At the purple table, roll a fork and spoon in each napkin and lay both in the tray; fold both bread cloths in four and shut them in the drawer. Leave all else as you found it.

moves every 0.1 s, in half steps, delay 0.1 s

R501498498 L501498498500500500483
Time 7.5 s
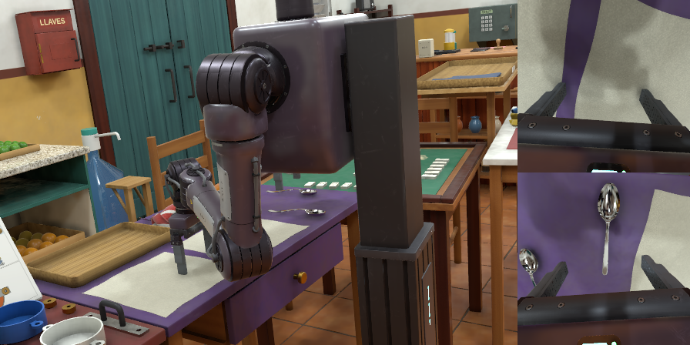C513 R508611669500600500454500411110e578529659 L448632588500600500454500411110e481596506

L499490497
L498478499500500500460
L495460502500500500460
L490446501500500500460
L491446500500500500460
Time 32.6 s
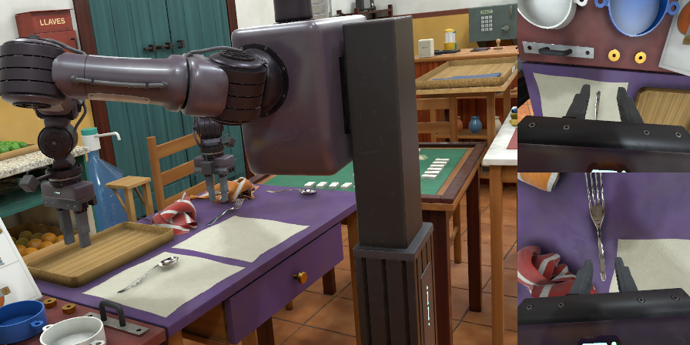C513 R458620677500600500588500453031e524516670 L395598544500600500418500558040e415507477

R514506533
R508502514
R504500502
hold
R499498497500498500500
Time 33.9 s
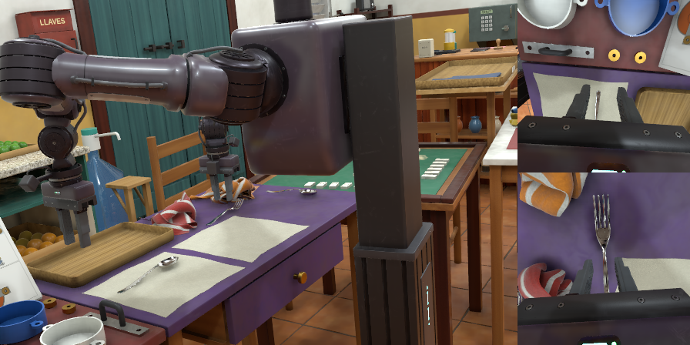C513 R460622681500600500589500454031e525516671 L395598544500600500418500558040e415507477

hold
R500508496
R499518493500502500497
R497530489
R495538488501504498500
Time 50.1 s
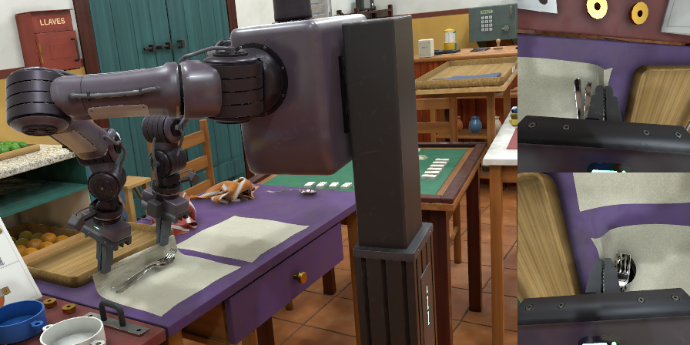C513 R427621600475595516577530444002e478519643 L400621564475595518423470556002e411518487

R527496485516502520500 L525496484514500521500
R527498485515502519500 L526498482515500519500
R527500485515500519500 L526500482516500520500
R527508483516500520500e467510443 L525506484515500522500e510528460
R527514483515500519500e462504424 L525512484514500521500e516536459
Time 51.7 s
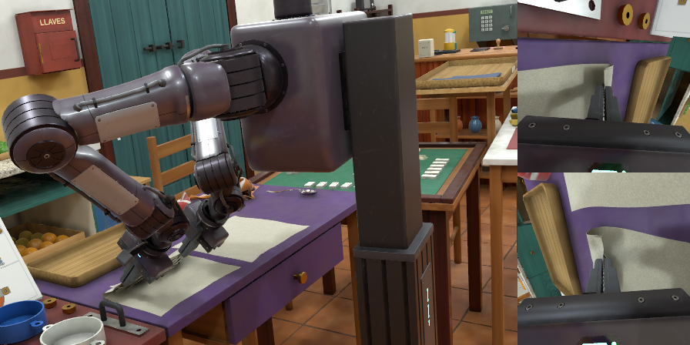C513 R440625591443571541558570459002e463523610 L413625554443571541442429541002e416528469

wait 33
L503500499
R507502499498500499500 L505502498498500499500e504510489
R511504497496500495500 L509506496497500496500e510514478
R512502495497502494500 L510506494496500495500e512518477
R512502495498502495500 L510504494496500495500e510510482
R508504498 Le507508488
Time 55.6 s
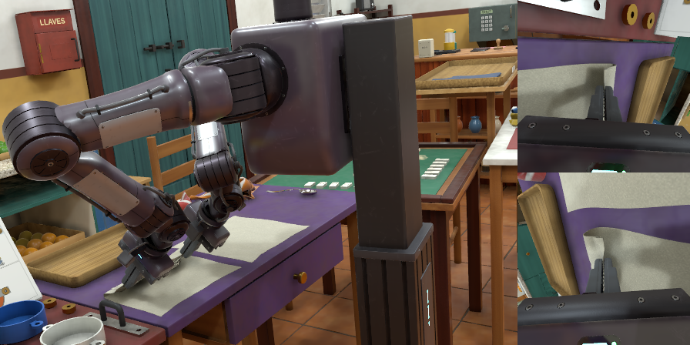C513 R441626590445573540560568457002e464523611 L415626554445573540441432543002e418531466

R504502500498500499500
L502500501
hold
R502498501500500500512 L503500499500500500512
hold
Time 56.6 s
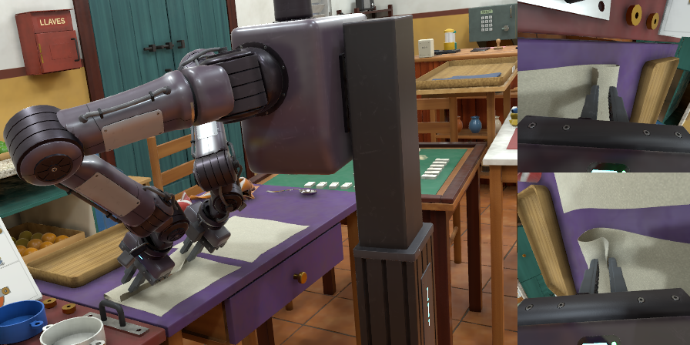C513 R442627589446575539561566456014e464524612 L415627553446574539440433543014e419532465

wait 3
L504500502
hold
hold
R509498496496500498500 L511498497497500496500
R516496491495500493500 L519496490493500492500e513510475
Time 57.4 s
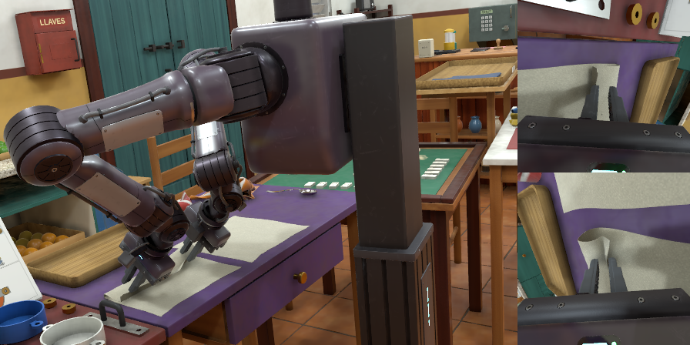C513 R442627589447576538561566455014e464523612 L416627553447575539439434544014e419532464

R526492487492500486500 L527492485490500485500e522518469
R530488482486500483500e506468526 L530488482487500482500
R528486481484500480500e507454524 L528486481485500478500
R525484484483500477500e512460536 L526484482483500477500
R526484487484498475500e519472549 L523482483483500477500e487496525
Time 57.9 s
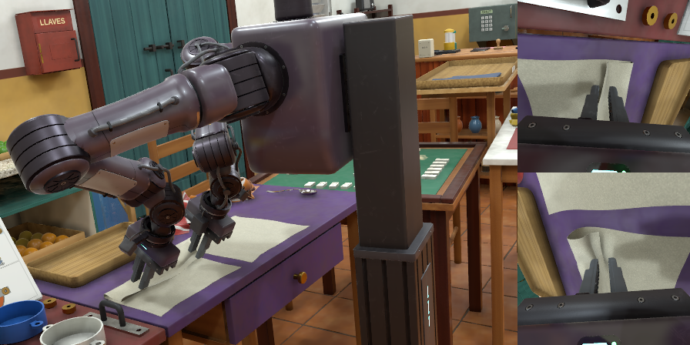C513 R448624585459586530570551449014e465517617 L422624549459586530430449550014e421534461

R526484487483500477503e521480550 L525482484481500476503e485498528
R526484482483500477500 L527486483481500476500e484492530
R527484480483500477508 L527486483483500477508
R527488483483500477500 L527488483483500477500
R527490483483500477504 L529492484481500476505e483482527
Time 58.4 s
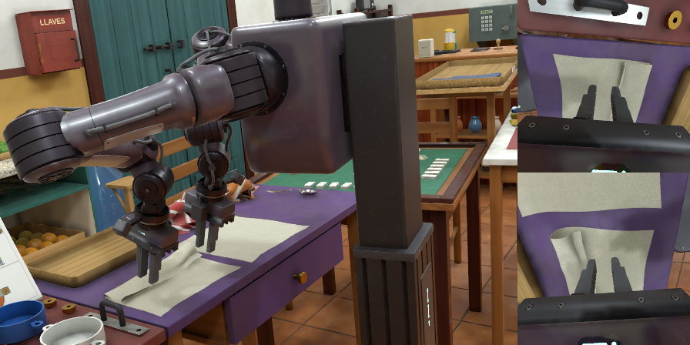C513 R455620580479597514579525443022e470511629 L429620544480597515421475556022e418532467

R527492483483500477500 L527492485483500477500e485472528
R526494487486500479500 L526490487485500478500e487468525
R520494488488500484500 L520492488488500484500e489472519
R514494492492500489500 L515496490492500489500e495482513
R509496496497500494500
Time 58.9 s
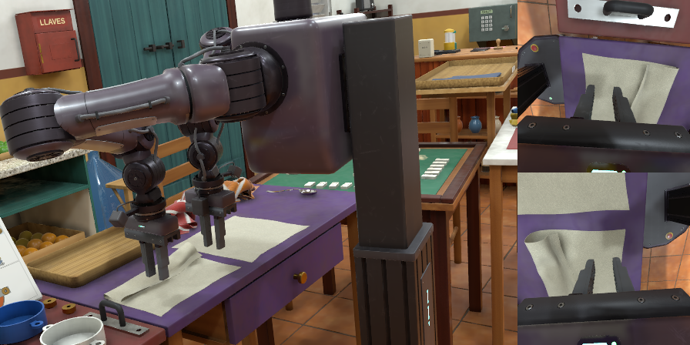C513 R461618576498600501581502442026e475512637 L434618540498600501419498558026e415525473

R504498497498500499503 L504498500
R502500501
hold
hold
hold
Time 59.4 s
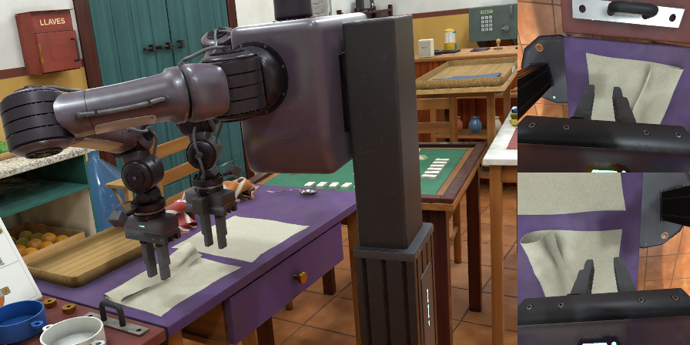C513 R461618576499600500581501442029e475512638 L435618539500600500419500558026e414525474

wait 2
R506508497 L506506497
R510516494501500498500 L510516494e500500504
R514528492 L512528491
R516538488 L513536489
R515542490 L515542490498500499500
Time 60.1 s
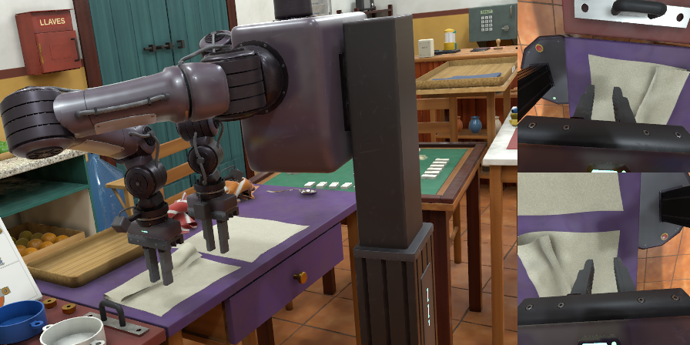C513 R463622574500600500581500442029e474515637 L436621538500600500419500558026e414525474

R511540492 L511542492
R508534498500500500500 L506534497
R504524500 L503522499
L502510501
R502502501
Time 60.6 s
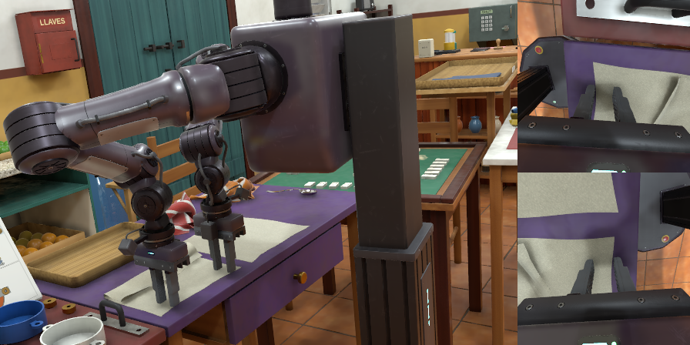C513 R465632573500600500581500442029e472522634 L438632536500600500419501558026e415531474

hold
R502498501
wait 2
R502500501
R502502501 L502502501
R502504501
R503504499 L504504500
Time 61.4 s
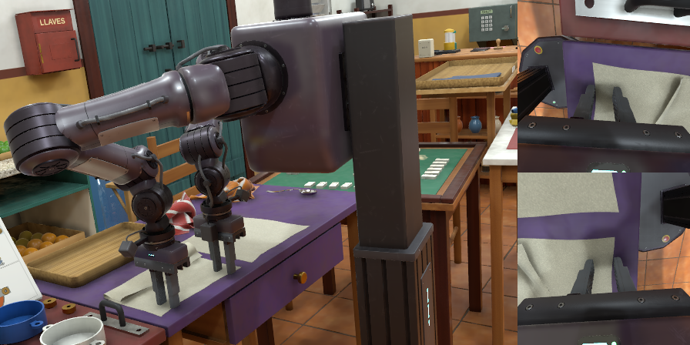C513 R465632573500600500581500442029e472523634 L438632536500600500419500558026e415531474

R504504500 L504504500
R504506502500500500497 L503504499
R504504502500500500494 L503504499500500500497
hold
hold
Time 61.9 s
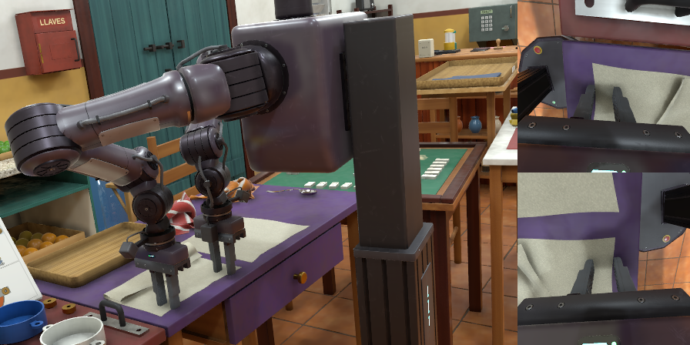C513 R465633573500600500581500442029e472523634 L438633536500600500419500558026e415531474

hold
hold
L502504501
R502502501500500500496 L502502501500500500496
hold
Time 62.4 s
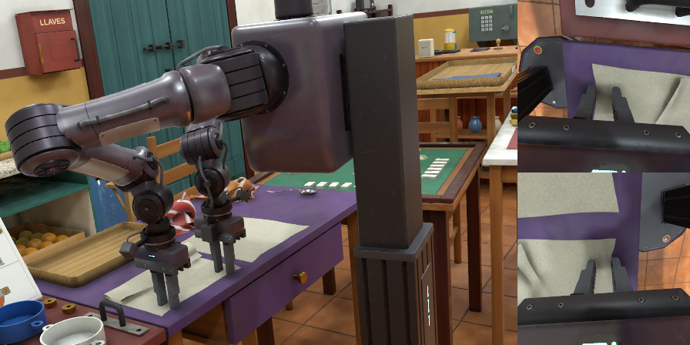C513 R465633573500600500581500442023e472523634 L438633536500600500419500558024e415531474

R503504499 L502504501
hold
R504504502500500500496 L503504499500500500495
hold
hold
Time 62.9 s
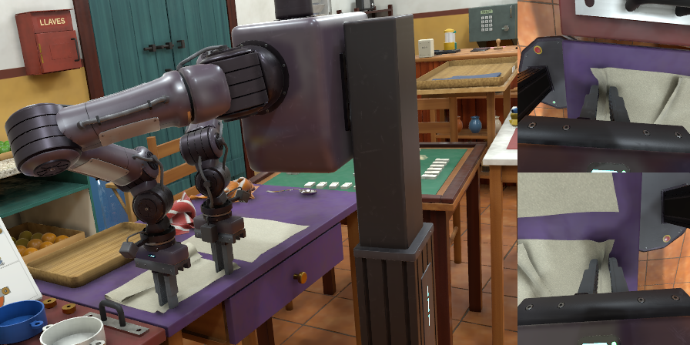C513 R465633573500600501581501441016e472523634 L438633536500600500419500558015e415531474

hold
R504504502500500500495 L502502501500500500496
hold
L502504501
hold
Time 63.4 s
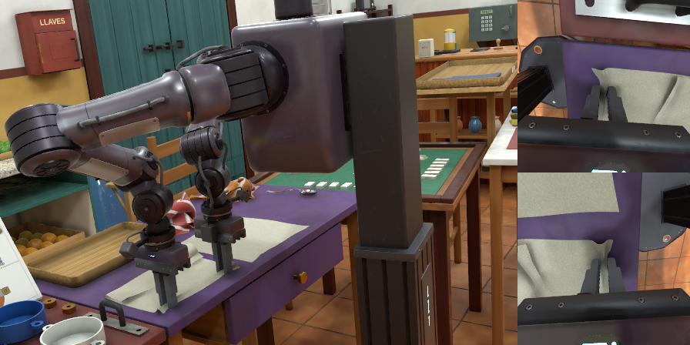C513 R465633573500600500581501441011e472523634 L438633536500600500419500558011e415531474

R504504500501500498497 L503504499500500500497
R504504502501500498506
R502504501
hold
R504504502500500500490 L502504501500500500495
hold
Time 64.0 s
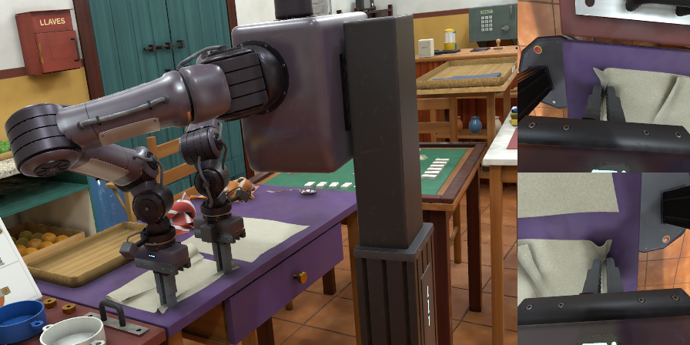C513 R465633573500600501581500441008e472523633 L438633536500600500419500558008e415531474

hold
hold
hold
R504504500
hold
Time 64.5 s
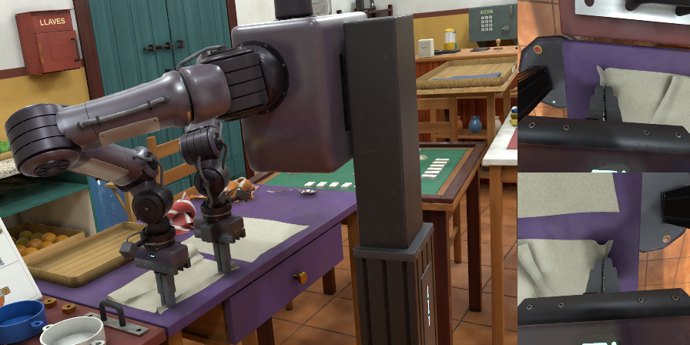C513 R465633573500600501581500441002e472523634 L438633537500600500419500558002e415531474

hold
hold
hold
hold
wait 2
R502496501498500499500 L500494500
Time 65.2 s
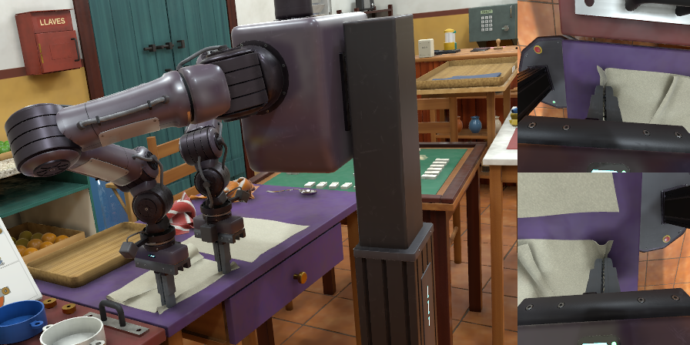C513 R465633573500600501581500441002e472523634 L438633537500600500419500558002e415531474

R500484504496498498500 L496482503498500499500
R494468506496498495500 L493468505496500498500
R490458510496500495500 L490458510496500495500
R485456515496500495500 L483454514496502495500
R479456518497500494500 L477454517496500495500e492468519
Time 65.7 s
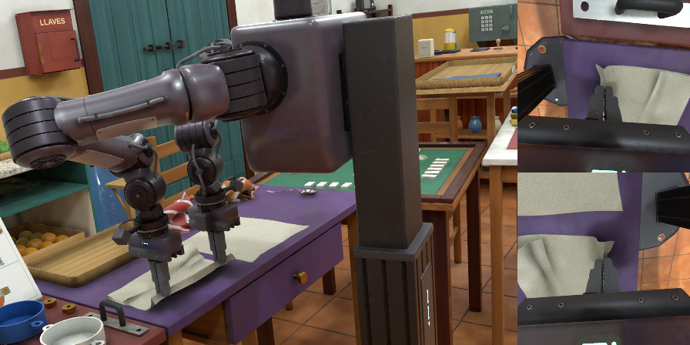C513 R463625574503600497581496442002e474519637 L436625538503600498419504558002e414528475

R475456521495500493500 L475456521497500494500e490456526
R472460521495500493500 L472460521495500493500
R469466524495500493500 L470466522494500494500e492456535
R468474526495500493500 L468474526495500493500e494452545
R464480528495500493500 L463478530495500493500e495460550
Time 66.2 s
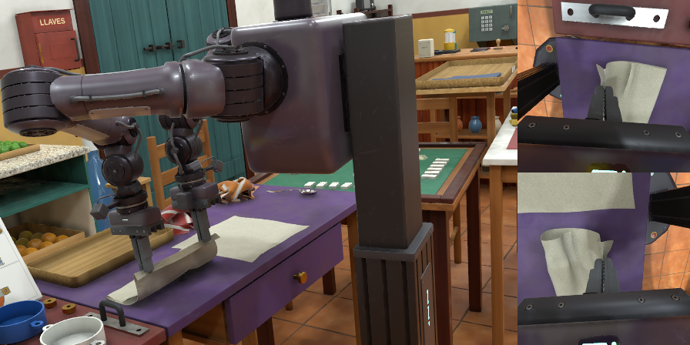C513 R453614581511599492581486443002e479512643 L426614545510599493419512558002e412515483

R461484529495500493500 L461484529493500492500e495478550
R460488531495500493500 L461488529495500493500e496490548
R461492529495500493500 L460492528495500493500e498486549
R461502529495500493500 L461502526495500493500e500488562
R461512529493500492500 L462510527493500492500e500498562
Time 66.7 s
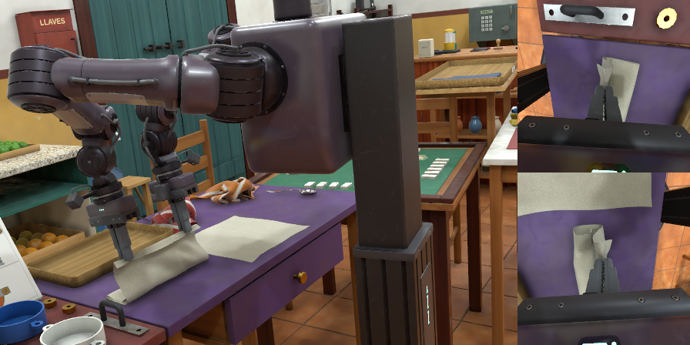C513 R443611588518598487580478444002e480510643 L416611552517598487421521557002e412510494

R462516527493500492500 L461516529495500493500
R464520528495500493500 L462520527493500492500
R468524526495500493500 L466524525493502492500
R469528524495500493500 L470530522495502493500
R472532521495500493500 L473532520494500494500
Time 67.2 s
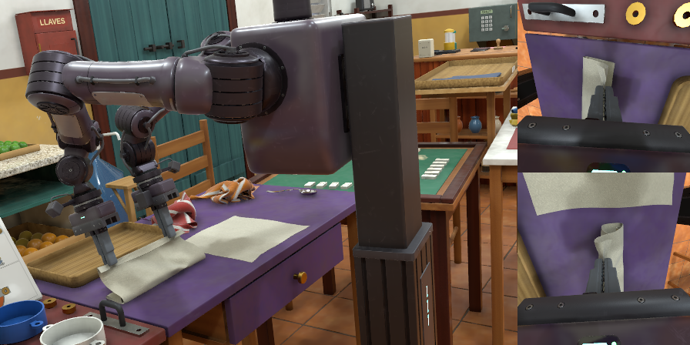C513 R432617596526595481577468445002e475514639 L405617560526595481423532556002e413513511

R477534517495500493500 L475532516496500495500
R483526514 L482526513497500496500
R489516508499500497500 L489518508497500496500
R498508504 L499506502498500499500
R502502501 L503500499
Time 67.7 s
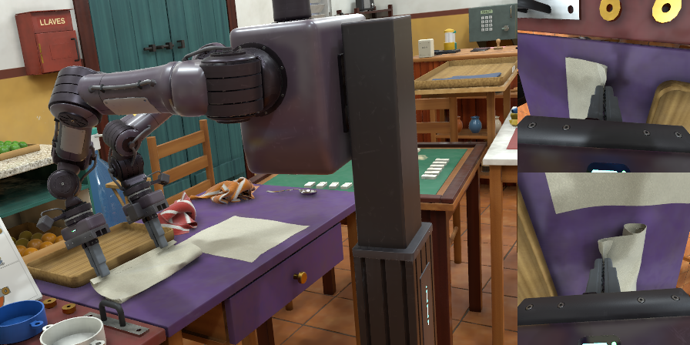C513 R426625600531593478576462447002e470521631 L399624564530593478425537555002e416521525

hold
hold
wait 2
L502498496
L503498495
hold
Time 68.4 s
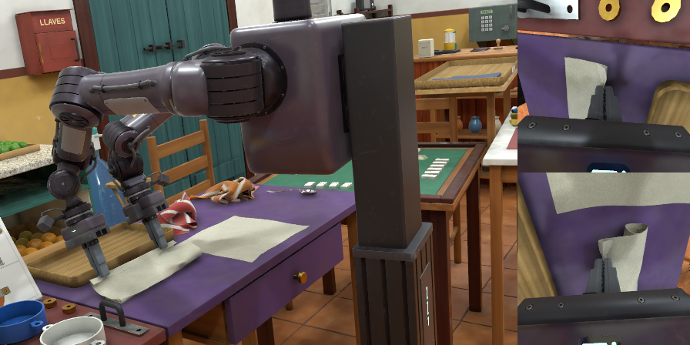C513 R426625600531593478576462446002e470521630 L399624564530593478425537555002e417522526

hold
hold
R502506501 L503506499
R502514501500502500500 L502514501
R502518501 L502520501498498499500
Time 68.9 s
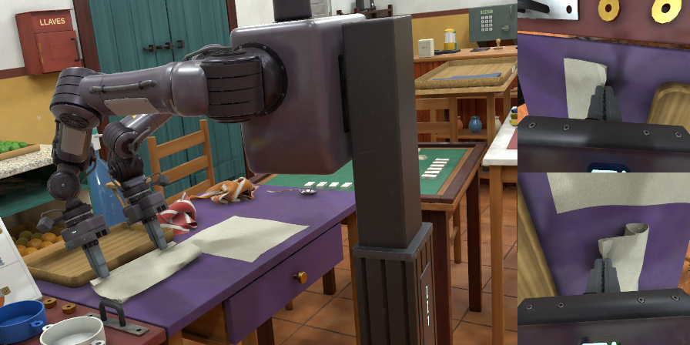C513 R426626600531593478575462446002e470522630 L399626564530593478425537555002e417522526

R502516501 L502518501
R502508501 L502508501500500500500
L503500499
L504498497
hold
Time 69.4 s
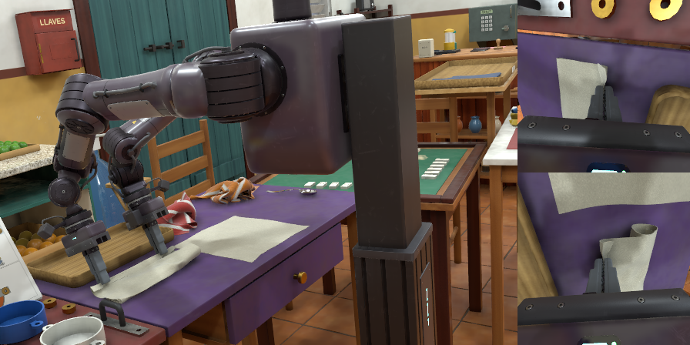C513 R426629601530593478575462446002e469524629 L399629565531593478425538554002e418525528

R503500499500500500512 L504498497500500500512
hold
hold
R504498500
hold
hold
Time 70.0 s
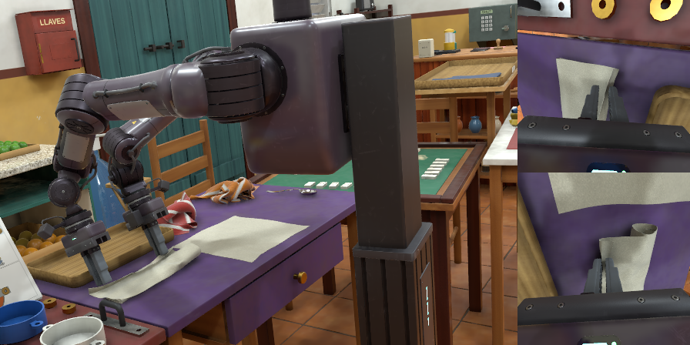C513 R426629601530593478575462446014e469524629 L399629565531593478425538554014e418525528

hold
hold
hold
hold
R495494504503500504500e498494492 L495494504504500505500
R485486510506500510500e500484500 L488488509508500511500
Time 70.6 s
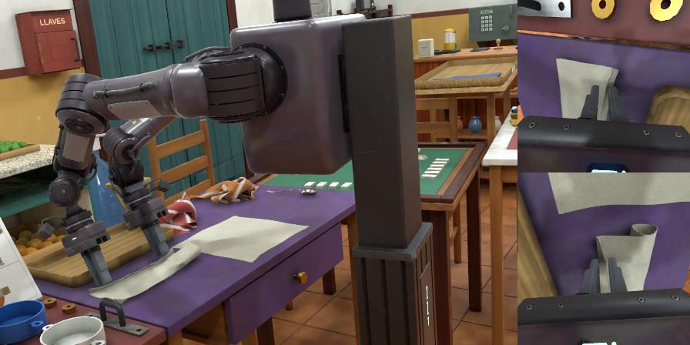C513 R426629601530593478575463446014e469524629 L399629565530593478425537554014e418525528

R483474511511500517500e509476516 L485476510511500517500
R487464511515500522509e515464527 L487464507514500521509
R500456504517500523500 L496454503517500523500
R511450492515500522535 L510450494517500523535
R522454485514500521500 L524452486516500520500
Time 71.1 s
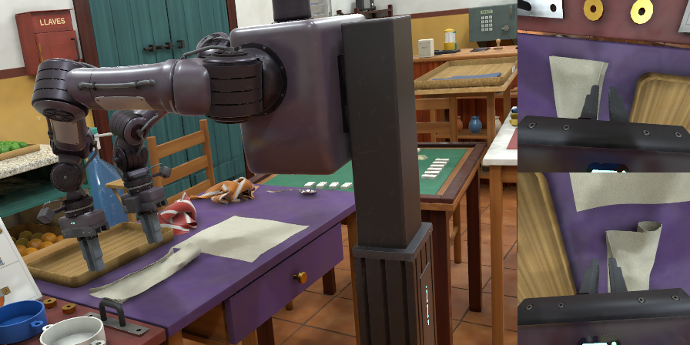C513 R422620603513599491580484442014e473515635 L396620567513599491420516558014e413517515

R531460481513500518540 L533460482514500517540
R528470481509500512537 L528470481509500512540
R520480488505500507500 L520480488505500507540e502484476
R510490494 L510492494501500503540
L504496497499500502540
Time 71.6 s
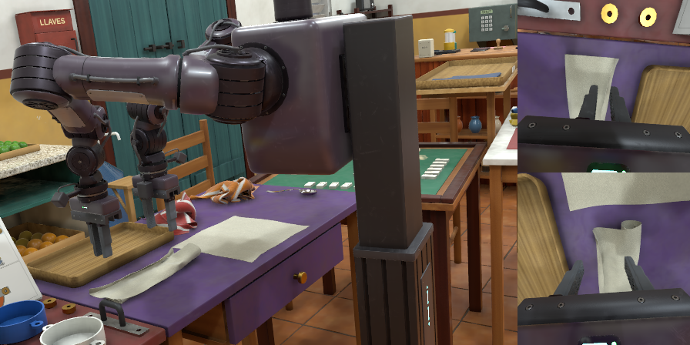C513 R428611599500600499581500442060e479507641 L402612563500600500419500558025e412509497

R502500501500500500500 L503498499500500500528
hold
hold
hold
hold
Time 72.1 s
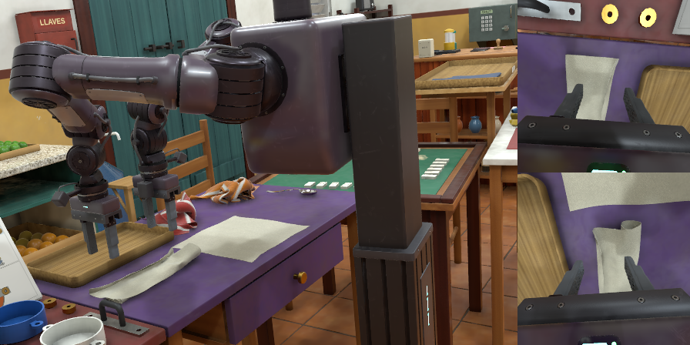C513 R428611599500600500581500442060e479507641 L402611562500600500419500558060e412509497

L502500501
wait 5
L502498501
hold
hold
hold
R507504492 L510502499
R511510483 L520510497500500500505
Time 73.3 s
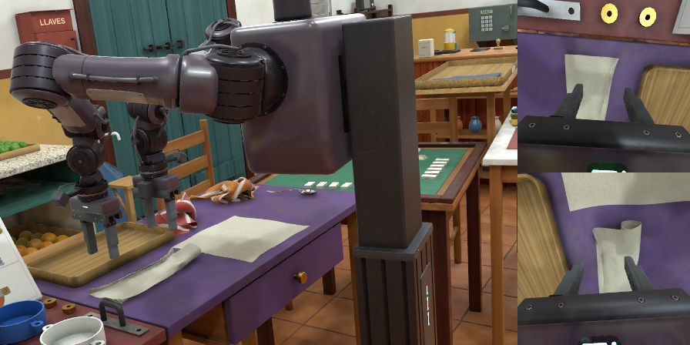C513 R428612599500600499581500442060e479507641 L402612563500600500419500558060e412509497

R515518472 L531518497
R517524464500500500503 L540522494500500500509
R519528460 L544526494
R520530459502500501504 L547530494500500500511
R519532465 L540534494
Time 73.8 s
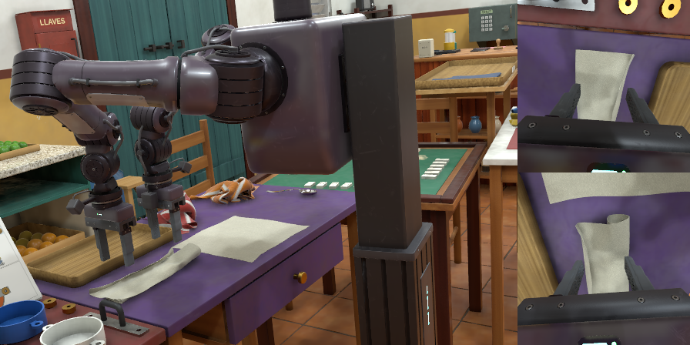C513 R432618590500600500581500442064e475512637 L411618561500600500419500558072e411513496

R514536474e485522481 L531538497
R509542484e488524484 L519542499
R506546494e490530485 L508544498
R503536499 L503536499
R502524501 L502524501
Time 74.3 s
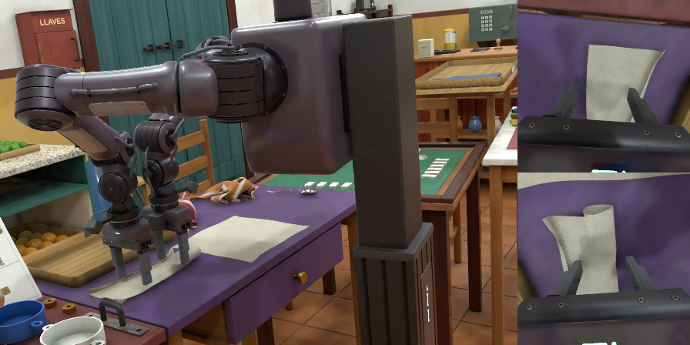C513 R435628584500600500581500442064e472518634 L417628560500600500419500558071e411519499

R504510502 L502510501
hold
R503498499 L503498499
hold
hold
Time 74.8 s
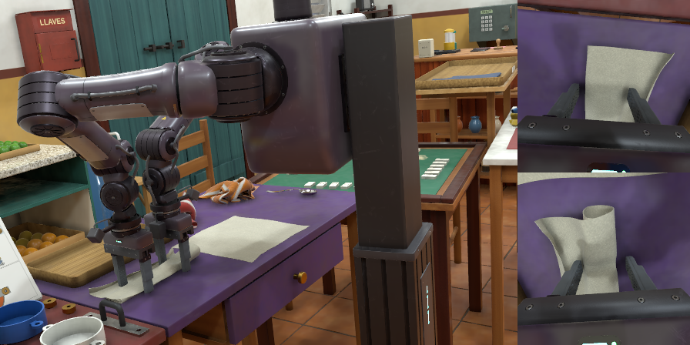C513 R435632584500600500581500442064e472520633 L417632561500600500419500558072e411521499

hold
hold
R500500500
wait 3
R504498502500500500497 L502500501499500502497
hold
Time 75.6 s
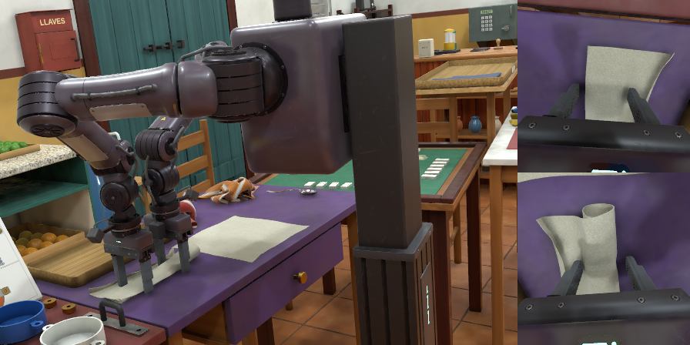C513 R434632584500600500581500442064e471520633 L416632560500600500419500558072e411521499

R502498501 L503500499
L503500499500498500497
R503498499500500500497
R503498499500500500497 L502498501500500500497
hold
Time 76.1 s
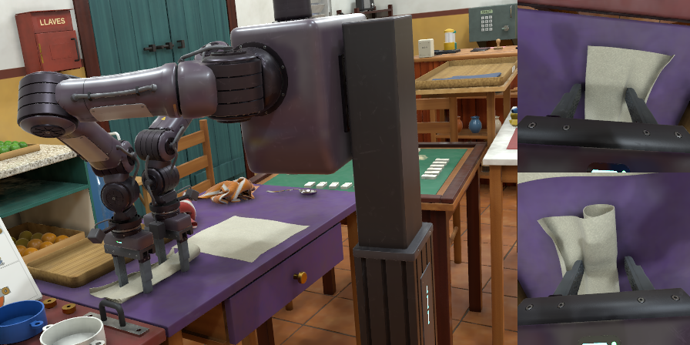C513 R435632584500600500581500442058e472520633 L417632560500600500418500558062e411521500

R502500501500500500497 L503498499500500500497
hold
L502498501500500500497
R503498499
L502498501500500500497
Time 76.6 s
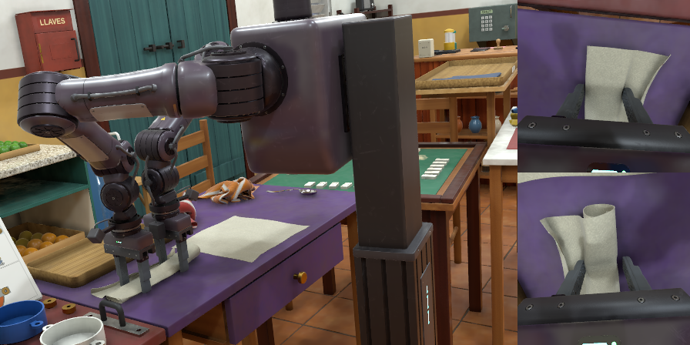C513 R434632585500600500581500442055e471520633 L416632561500600500419500558056e411521500

R503498499500500500497 L503500499
L503500499500500500497
R502498501500500500497
L503498499500500500497
hold
